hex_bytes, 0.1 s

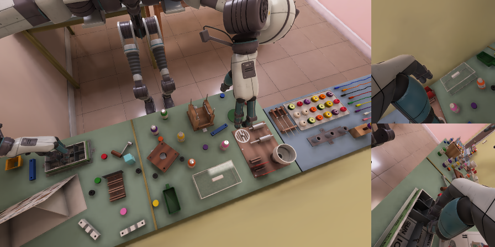R -533 706 173, 8 97 -23, 94 0 33, 0, tips 22 49 153, 31 66 155, 6 67 154. L 153 467 285, 0 100 0, -27 0 96, 119, tips 22 14 152, 30 -130 154, 6 -130 154. Base. Camera 767, 0 91 42, 100 0 0

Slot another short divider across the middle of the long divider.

7FA8007E7800800800FFB800800800800800800800800800800800800800800800000800800800800800800800800800800800800
